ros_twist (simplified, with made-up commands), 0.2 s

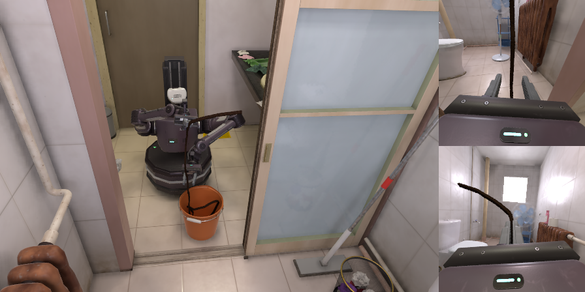R 706 59 913, 94 10 32, 5 -98 16, 4. L 626 56 492, 96 -22 -18, -23 -97 -8, 44. Camera 1818 22 1556, -82 13 -56, 13 99 4

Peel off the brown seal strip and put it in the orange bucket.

right_twist: {linear: {x: 0.000, y: 0.000, z: 0.000}, angular: {x: 0.00, y: 0.00, z: 0.00}}
right_gripper: {position: 0.000}
left_twist: {linear: {x: 0.061, y: -0.015, z: -0.008}, angular: {x: 0.00, y: 0.00, z: 0.00}}
left_gripper: {position: 0.044}
